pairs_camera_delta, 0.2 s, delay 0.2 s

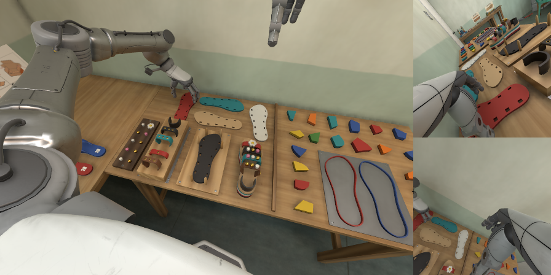R 140 -225 357, 0 62 79, 41 -72 56, 104, tips 9 -10 133, 25 112 135, 7 113 135, -11 113 131. L -104 -188 832, 2 62 78, -97 -19 17, 87, tips 10 0 134, 26 -102 136, 7 -103 135, -11 -43 71. Base. Head 24 52. Camera 580, 0 -62 -79

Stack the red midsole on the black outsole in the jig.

R: position x=+0 y=+0 z=+0 rotation rx=+0.0 ry=+0.0 rz=+0.0 | L: position x=+1 y=+13 z=+19 rotation rx=-0.1 ry=+0.1 rz=-0.7 grip=-10 thumb thumb_x=+1 thumb_y=-6 thumb_z=+0 index index_x=+0 index_y=+3 index_z=+0 middle middle_x=+0 middle_y=+5 middle_z=+0 ring ring_x=+0 ring_y=+0 ring_z=+0 | base forward=+0 left=+0 turn_left=+0.0
